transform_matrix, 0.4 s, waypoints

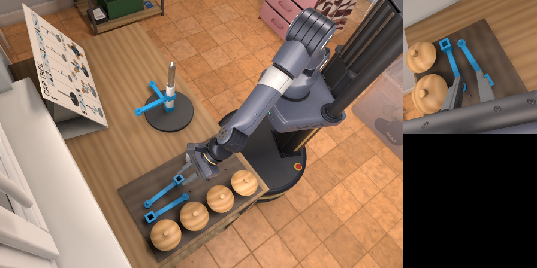R 576 331 114, 58 14 -80, 24 -97 1, 26. Base. Camera 707 644 1005, -21 -45 -87, -97 20 13
matrix: 0.777 0.238 0.583 0.576 0.194 -0.971 0.139 0.331 0.599 0.005 -0.801 0.114; gripper: 0.026
base: 0.000 0.000 0.000

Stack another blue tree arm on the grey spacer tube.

matrix: 0.758 0.374 0.535 0.624 0.302 -0.927 0.220 0.394 0.578 -0.005 -0.816 0.090
base: 0.000 0.000 -0.001
